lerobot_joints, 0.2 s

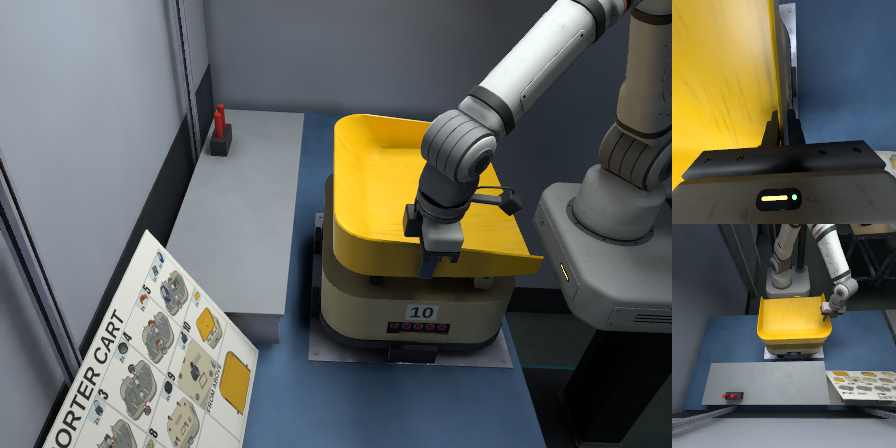R joints -35 23 105 -7 55 38, 475 263 215, 1 -11 -99, -2 99 -11, 9. Torso joints 577. Base. Camera 634 857 769, -3 -78 -63, -100 -1 6
{"j1.pos": -34.9, "j2.pos": 22.9, "j3.pos": 105.4, "j4.pos": -6.7, "j5.pos": 55.3, "j6.pos": 37.6, "grip.pos": 9, "t1.pos": 577.0, "forward.pos": 0.0, "left.pos": 0.0, "turn_left.pos": 0.0}

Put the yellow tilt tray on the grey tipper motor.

{"j1.pos": -35.7, "j2.pos": 24.0, "j3.pos": 105.2, "j4.pos": -9.3, "j5.pos": 55.8, "j6.pos": 39.7, "grip.pos": 0, "t1.pos": 577.2, "forward.pos": 0.1, "left.pos": 0.0, "turn_left.pos": 0.0}
